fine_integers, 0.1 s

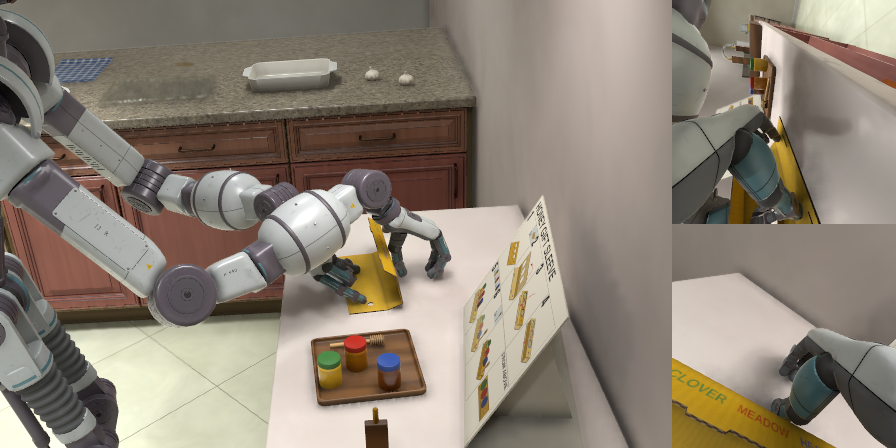R 835 -180 886, -3 5 -100, 99 -14 -3, 42, tips 21 27 153, 30 89 155, 6 89 154. L 692 -179 875, 75 -13 -65, 15 99 -1, 73, tips 17 6 153, 20 -121 154, 8 -54 92. Camera 331 -1685 1815, 19 87 -45, 97 -25 -7
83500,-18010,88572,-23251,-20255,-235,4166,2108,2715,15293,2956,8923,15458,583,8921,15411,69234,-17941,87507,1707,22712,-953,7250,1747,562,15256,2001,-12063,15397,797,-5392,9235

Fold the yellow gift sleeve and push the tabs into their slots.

83675,-18139,88372,-23250,-20256,-235,4149,2096,2693,15293,2950,8851,15417,586,8916,15415,69316,-17836,85386,1731,23023,-774,5711,4247,-38,15356,3101,-11863,15597,795,-5394,9248
